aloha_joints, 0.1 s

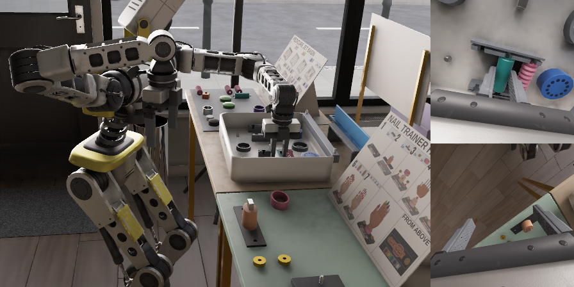R joints 11 116 14 117 -55 99 -150, 295 -360 265, 0 0 -100, 0 100 0, 110. L joints 86 21 -88 81 86 -90 -4, 497 71 49, 0 0 -100, 90 44 0, 25. Torso joints 346. Base. Camera 765 -1352 740, -29 86 -42, 94 34 4
[1.502, 0.364, -1.542, 1.408, 1.507, -1.565, -0.070, 0.22, 0.197, 2.027, 0.237, 2.037, -0.963, 1.733, -2.615, 1.00, 0.346, 0.000, 0.000, 0.000]

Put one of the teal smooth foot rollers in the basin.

[1.502, 0.364, -1.542, 1.409, 1.507, -1.565, -0.069, 0.36, 0.197, 2.028, 0.238, 2.037, -0.962, 1.733, -2.615, 1.00, 0.346, 0.000, 0.000, 0.000]
